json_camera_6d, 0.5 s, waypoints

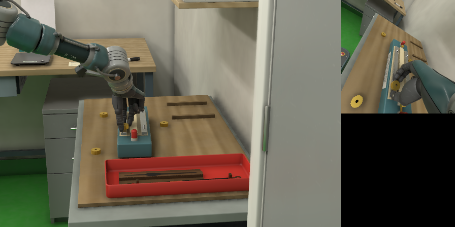R -130 28 1590, 0 95 31, 24 -30 92, 31, tips 15 24 125, 24 70 125, 6 69 125, -10 40 66, -21 39 59. Base. Camera 623, 0 -95 -32
{"arm": {"position": [-0.130, 0.028, 1.590], "rotation": [-0.971, -0.079, 0.225, 0.238, -0.304, 0.922], "gripper": 0.031, "thumb": [0.015, 0.024, 0.125], "index": [0.024, 0.070, 0.125], "middle": [0.006, 0.069, 0.125], "ring": [-0.010, 0.040, 0.066], "little": [-0.021, 0.039, 0.059]}, "base": [0.000, 0.000, 0.000]}

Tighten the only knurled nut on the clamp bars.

{"arm": {"position": [-0.132, 0.028, 1.591], "rotation": [-0.679, 0.238, -0.694, -0.734, -0.223, 0.641], "gripper": 0.019, "thumb": [0.015, 0.028, 0.124], "index": [0.024, 0.063, 0.126], "middle": [0.006, 0.062, 0.126], "ring": [-0.010, 0.040, 0.066], "little": [-0.021, 0.039, 0.058]}, "base": [0.000, 0.000, 0.001]}
